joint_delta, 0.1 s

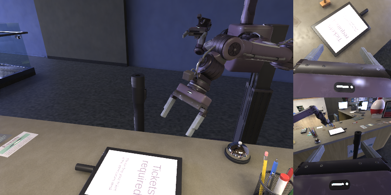R joints 52 40 -18 144 -65 -5 -76, 362 33 1236, 33 91 -24, 94 -34 0, 110. L joints 82 99 -73 74 -65 -10 -70, 421 758 1041, 44 37 -82, 72 -69 8, 110. Torso joints 717. Camera 418 1261 1363, 18 -89 -42, -98 -20 -1

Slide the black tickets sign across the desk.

R500500501501500501500500 L475394505340516448489500
